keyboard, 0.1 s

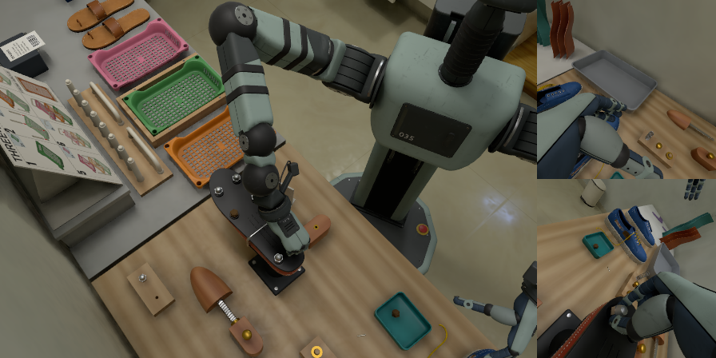R 55 907 330, -1 100 0, 63 0 -77, 4, tips 13 27 104, 13 51 106, 6 37 53, -8 35 48. L 315 738 122, -78 61 11, -13 -33 93, 81, tips 13 10 103, 18 -89 104, 3 -89 105, -11 -90 102. Base. Camera 1093, 0 88 48, 100 0 0

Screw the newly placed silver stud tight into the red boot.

R> e11 x4 middle 0 1 0 ring 0 1 -1
